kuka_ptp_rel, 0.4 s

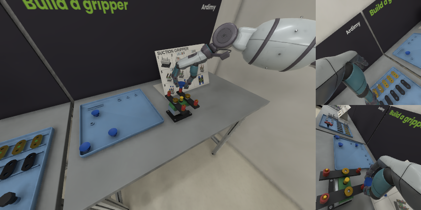R joints 139 70 -101 110 114 -55 -27, 683 -273 156, 5 6 -100, 48 87 8, 22, tips 22 37 153, 34 79 155, 9 78 154. L joints 45 81 36 116 88 -104 21, 505 547 357, 0 0 -100, -100 0 0, 119, tips 21 14 152, 30 -130 154, 6 -130 154. Torso joints 368. Base. Head -15 42. Camera 237 -22 445, 72 -19 -67, -26 -97 0

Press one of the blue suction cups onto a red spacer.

R: PTP_REL {A1 -0.10, A2 0.03, A3 0.00, A4 0.03, A5 -0.05, A6 0.08, A7 -0.03}
R: GRIP(6.9)
R: SET_thumb({thumb_x 0.2, thumb_y -11.4, thumb_z 3.2})
R: SET_index({index_x 0.8, index_y 6.0, index_z 2.6})
R: SET_middle({middle_x 0.5, middle_y 4.9, middle_z 2.3})
